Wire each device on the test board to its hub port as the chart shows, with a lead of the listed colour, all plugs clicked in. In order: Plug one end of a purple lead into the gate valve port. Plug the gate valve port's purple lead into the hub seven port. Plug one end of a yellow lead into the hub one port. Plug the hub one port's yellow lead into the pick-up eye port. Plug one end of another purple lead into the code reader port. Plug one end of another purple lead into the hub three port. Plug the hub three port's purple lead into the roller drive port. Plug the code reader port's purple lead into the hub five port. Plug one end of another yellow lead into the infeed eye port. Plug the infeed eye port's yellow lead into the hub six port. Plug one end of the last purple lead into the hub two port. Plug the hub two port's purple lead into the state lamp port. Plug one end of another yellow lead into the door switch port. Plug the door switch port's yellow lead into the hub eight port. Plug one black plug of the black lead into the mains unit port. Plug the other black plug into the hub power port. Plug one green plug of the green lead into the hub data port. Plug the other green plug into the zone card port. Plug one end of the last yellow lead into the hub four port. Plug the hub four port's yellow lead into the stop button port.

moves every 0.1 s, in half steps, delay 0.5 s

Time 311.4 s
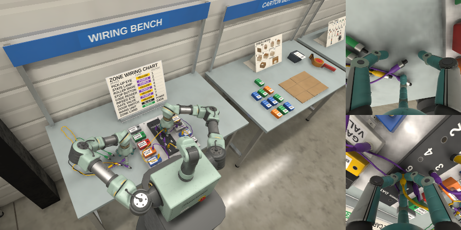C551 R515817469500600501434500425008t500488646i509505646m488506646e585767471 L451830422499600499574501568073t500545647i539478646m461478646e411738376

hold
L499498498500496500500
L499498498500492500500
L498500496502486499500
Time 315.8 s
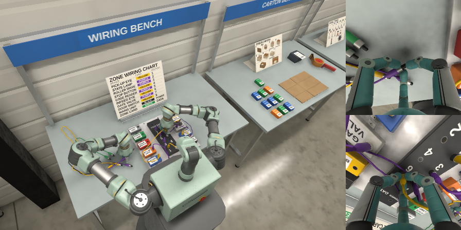C551 R515817469500600501434500425008t500488646i509505646m488506646e585767471 L451829422500600501567500574014t500514631i514493631m487493631e410737375

Lt500496498i487504492m513504492
hold
Li486504491m513504491
R501514497
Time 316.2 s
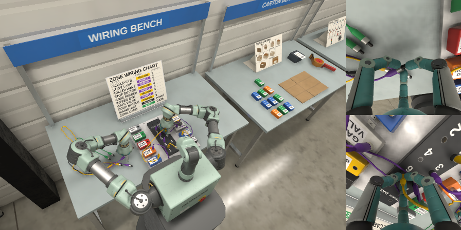C551 R515817469500600501434500425008t500488646i509505646m488506646e585767471 L451826422500600500567500574013t500514630i514493631m487493631e410734374

R501512497 Lm514504491
R501506497
R501498497
R501494497
R501492497 Li486504490
R499490498 Lm514503490
hold
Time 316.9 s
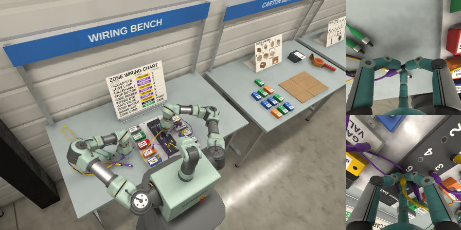C551 R515817469500600501434500425008t500488646i509505646m488506646e585767471 L451825422500600500567500574013t500513630i514493631m487493631e410734374

hold
Lt500497499i485504490
hold
Lm515503490
